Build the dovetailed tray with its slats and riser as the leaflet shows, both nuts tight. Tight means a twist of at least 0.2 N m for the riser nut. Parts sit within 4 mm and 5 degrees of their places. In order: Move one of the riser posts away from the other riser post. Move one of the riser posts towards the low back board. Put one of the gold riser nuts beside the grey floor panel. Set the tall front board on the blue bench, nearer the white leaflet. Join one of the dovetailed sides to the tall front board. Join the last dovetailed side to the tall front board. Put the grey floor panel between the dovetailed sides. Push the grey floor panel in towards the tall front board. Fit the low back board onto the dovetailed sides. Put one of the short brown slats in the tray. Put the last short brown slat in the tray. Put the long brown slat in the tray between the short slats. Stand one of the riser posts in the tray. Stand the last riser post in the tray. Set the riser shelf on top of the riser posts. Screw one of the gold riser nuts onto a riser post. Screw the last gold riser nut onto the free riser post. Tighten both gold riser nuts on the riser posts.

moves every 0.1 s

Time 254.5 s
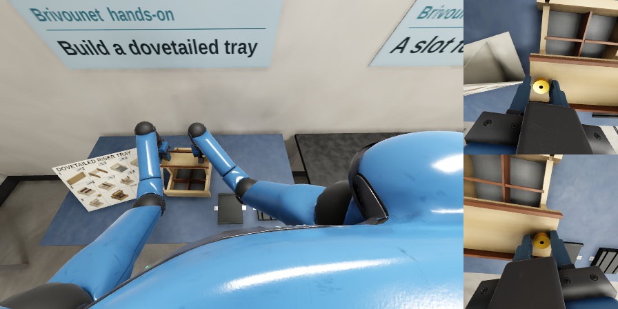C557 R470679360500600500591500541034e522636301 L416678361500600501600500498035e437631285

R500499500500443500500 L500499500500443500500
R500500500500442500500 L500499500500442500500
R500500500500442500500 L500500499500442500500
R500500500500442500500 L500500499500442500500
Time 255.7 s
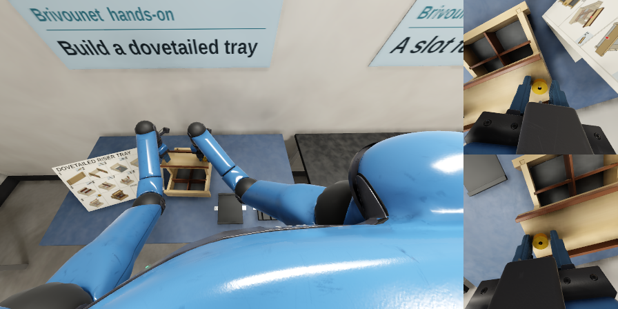C557 R470678360501600500400501504034e521635302 L416678361500600499412500547035e437630285

R500499499500446501466 L501500499500446500466
R500499499500467500500 L501499499501467500500
hold
R500500500 L500500500500499500500
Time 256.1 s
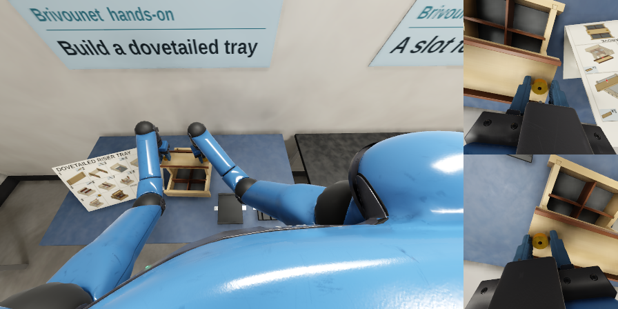C557 R470678360500600500411500454033e521635301 L416678361500600500400500497035e437631285

hold
R500500500500500500500
R500500500500504500500 L500500500500504500500
R500501500500524500500 L500500500500524500500
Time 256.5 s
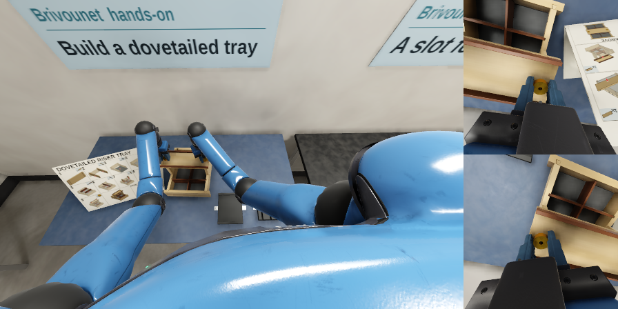C557 R470678360500600500411500455026e521635302 L416678361500600499400500498026e437630285

R500501500500546500500 L500501500500546500500
R500501499500555500500 L500501500500555500500
R500501499500557500500 L500501500500557500500
R500501500500557500500 L500501500500557500500
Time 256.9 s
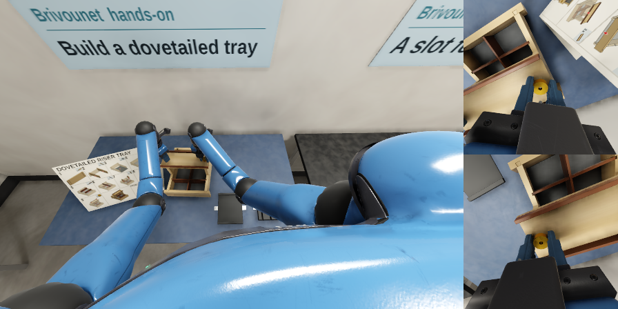C557 R470678360500600500405500533026e522636301 L416678361499600500429499570026e437631285

R500501500500557499500 L500501500499557500500
R500501499499557499500 L500501500499557500500
R500501499499557500500 L500501499499557500500
R501501499500557500500 L500501499499557500500
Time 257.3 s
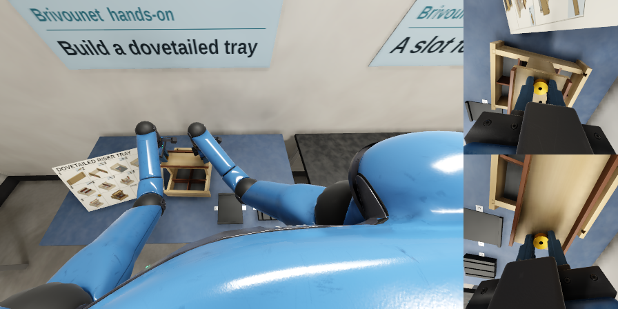C557 R470678360500600500455500589026e522636301 L416678362499600500497500600026e437631285

R501501499500557500500 L500501499499557500500
R500501499499557500500 L500501498499557500500
R500501499499557500500 L500501498499557500500
R500501499499557500500 L500501498499557500500
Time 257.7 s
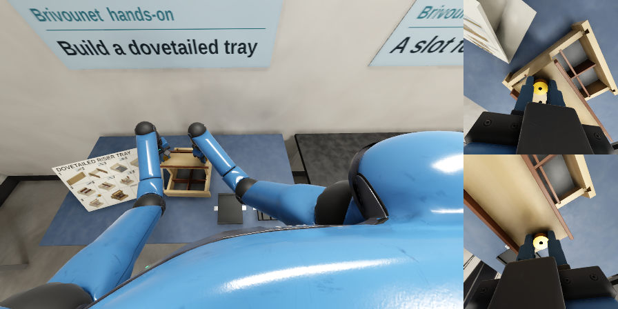C557 R470678360500600500540500592026e522636301 L416678362499600501575500566026e437631284

R500501499499557500500 L499501498499557500500
R500501499499557500500 L499501498499557500500
R500501499500557500500 L499501498499557501500
R500501499500557500500 L499501498500557501500
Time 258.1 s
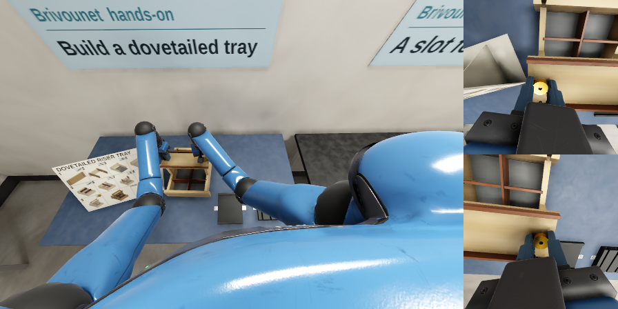C557 R470678360500600500598500517025e522636301 L416678362500600501596500473026e437631285

R500501499500557500500 L499501498500557500500
R500501499500557500500 L498501498499557501500
R500501499500558500500 L498501498499557501500
R500501500499558500500 L498501499500557500500
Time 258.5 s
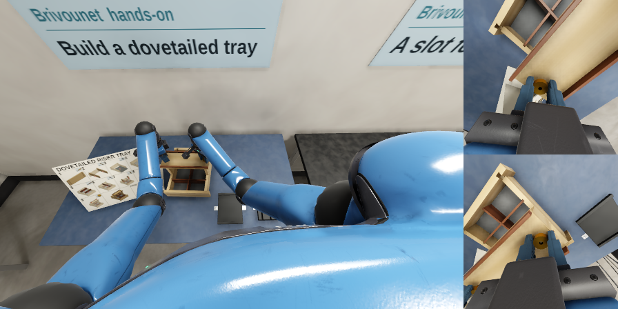C557 R470678360500600501576501435025e522636301 L416678361501600500540500409026e436631285

R499501500499557500500 L498501499500557500500
R499501499500558500500 L499501499500557500500
R500501500500554500500 L499501499500553500500
R500500500500533499500 L499501499500533500500
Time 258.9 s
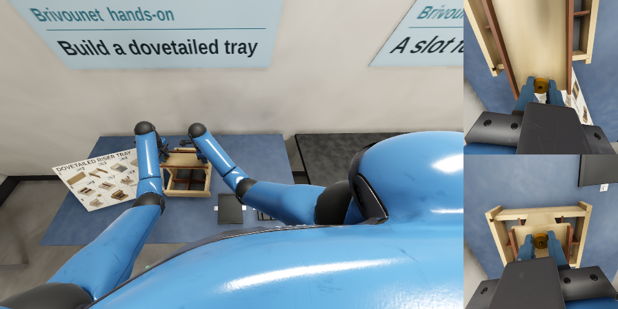C557 R470679360500600500501500400024e522636301 L416678361501600500458500409025e437631285

R500500500500512499500 L500501499500512500500
R500500500500503500500
hold
R500500500500503500500 L500501499499503500500
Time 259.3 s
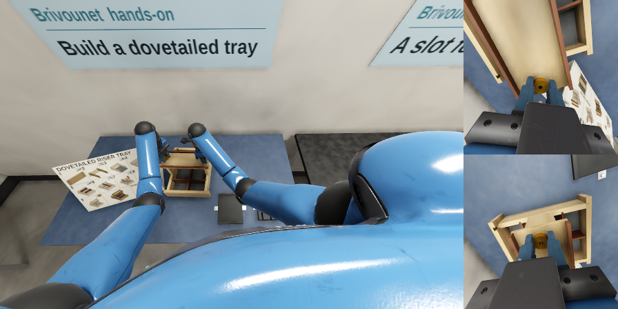C557 R470679360500600500492500400024e522636301 L416678361501600500450501414025e437631285

R500500500500515500500 L500501499499515500500
R500500500500526500500 L500501499500526500500
R500500500500520500500 L500500499500519500500
L499500499500507500500
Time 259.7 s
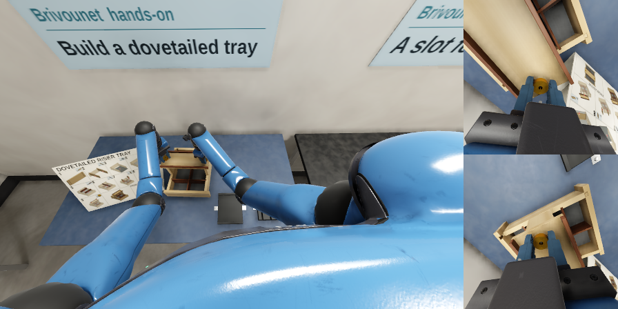C557 R470679360500600500468500405026e522636301 L416678361501600499430500429027e436630285

hold
hold
R500500500500501500519 L499500499500500500518
hold
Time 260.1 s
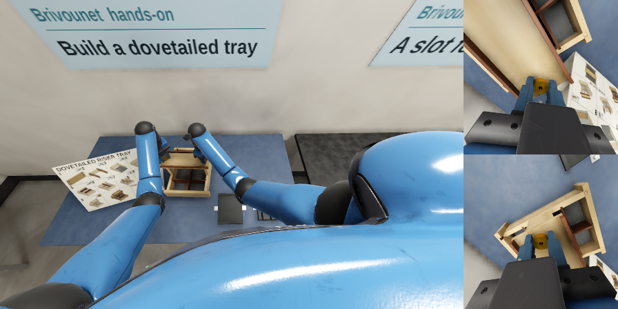C557 R470679360500600500467500406026e522636301 L416678361501600500429500430026e436630285

hold
L500500500
hold
hold
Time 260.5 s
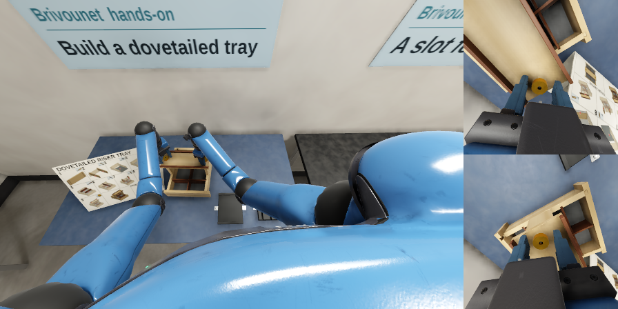C557 R470679360500600500466500406044e522636301 L416679361501600499429500430044e437630285

R500494500 L500494500
R500484500 L500483500
R507477499502496501500 L494477495500496501500
R519477498504490503500 L485478486500490500500
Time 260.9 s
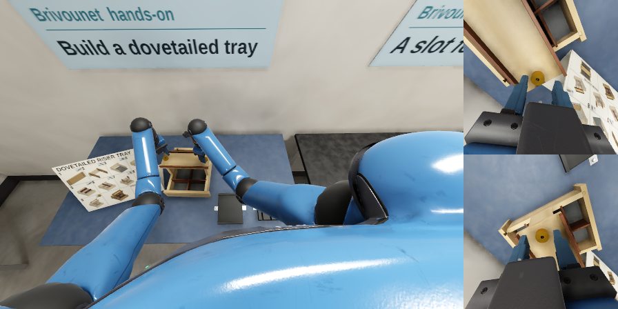C558 R471673360500600501468501405044e522636301 L415673360500600500431500428044e436630285

R532484497505483503500 L476484477500483500500
R540492497506479502500 L470491472500479500500
R538498497506480501500 L472497474500480500500
R529500497504484500500 L479500481500484500500
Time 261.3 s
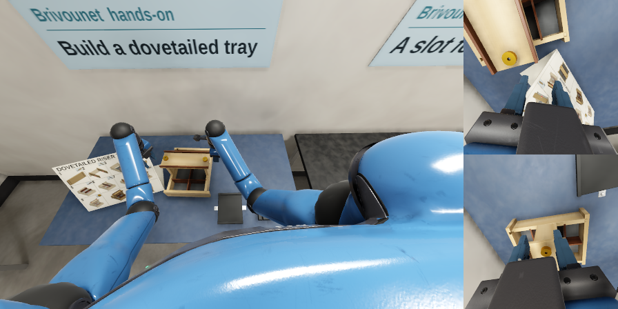C557 R488668359494599510499510400044e533642295 L402668349501600501456501410044e432634279

R518500499502490500500 L487500489500490500500
L494500496
hold
R500500500
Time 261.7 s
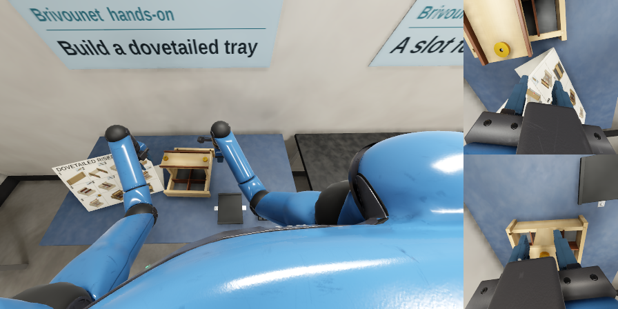C557 R491668359493599511505511401044e536644292 L400668347501600501462501408044e431634277

hold
hold
hold
hold
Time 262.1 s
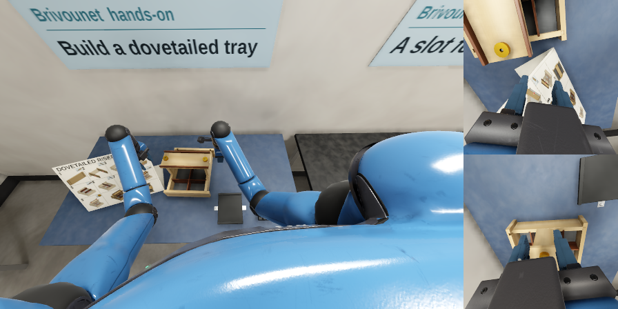C557 R491668359493599510504511401044e536644292 L400668347501600500462501408044e431634277

L500500500
hold
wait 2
R501499499
hold
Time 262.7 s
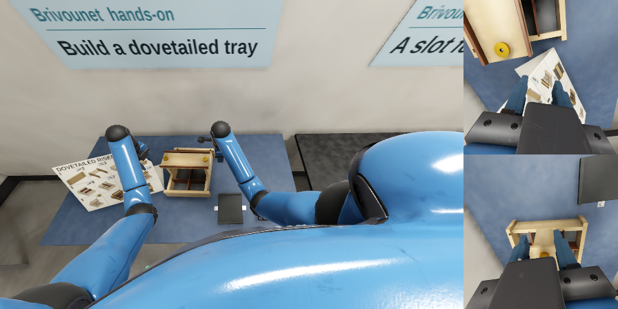C557 R491668359493599510504511401044e536644292 L400668347501600500461501408044e431634277

hold
R500500500
hold
hold
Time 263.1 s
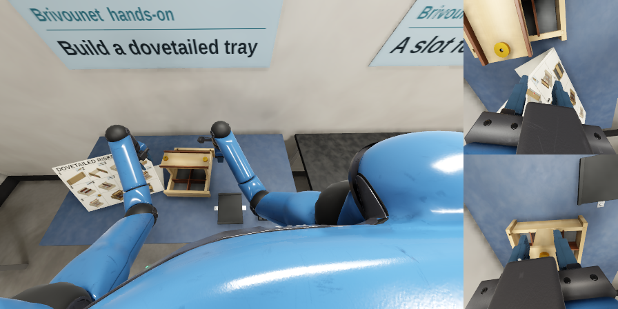C557 R491668359493599510504511401044e536644292 L400668347501600500461501408044e431634277

hold
hold
hold
